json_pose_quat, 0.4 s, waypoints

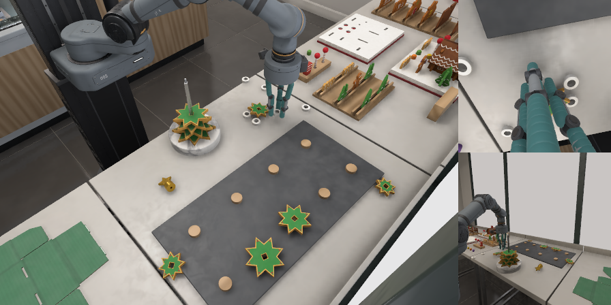R 605 314 38, 0 0 -100, 50 -86 0, 25. Base. Camera 1048 -295 725, -48 42 -77, 69 72 -3
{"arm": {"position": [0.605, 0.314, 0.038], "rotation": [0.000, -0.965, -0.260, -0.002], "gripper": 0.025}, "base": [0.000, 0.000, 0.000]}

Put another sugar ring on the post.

{"arm": {"position": [0.558, 0.223, 0.157], "rotation": [0.000, -0.966, -0.260, 0.000], "gripper": 0.020}}
